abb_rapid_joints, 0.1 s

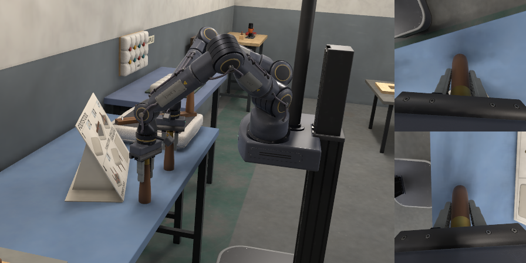R joints -24 75 29 76 -54 59 -24, 431 154 95, 0 0 -100, 99 16 0, 33. L joints 53 42 30 94 -52 49 -18, 436 443 94, 0 0 -100, 38 93 0, 34. Torso joints 579. Base. Camera 17 1782 734, 18 -93 -32, -98 -21 6
T_ROB_R: MoveAbsJ [-23.8,75.0,28.7,76.2,-53.7,59.5,-24.3], vmax, fine, tool0;
T_ROB_R: g_MoveTo 33.5;
T_ROB_L: MoveAbsJ [52.9,42.3,29.9,93.8,-52.2,49.0,-17.9], vmax, fine, tool0;
T_ROB_L: g_MoveTo 33.6;
Set_torso [579.1];
Set_base [0.0,0.0,0.0];

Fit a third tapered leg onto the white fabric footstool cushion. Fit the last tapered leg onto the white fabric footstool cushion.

T_ROB_R: MoveAbsJ [-23.8,73.6,29.2,76.6,-52.9,60.5,-24.6], vmax, fine, tool0;
T_ROB_R: g_MoveTo 18.2;
T_ROB_L: MoveAbsJ [52.9,41.3,30.3,94.0,-51.5,49.7,-18.2], vmax, fine, tool0;
T_ROB_L: g_MoveTo 18.6;
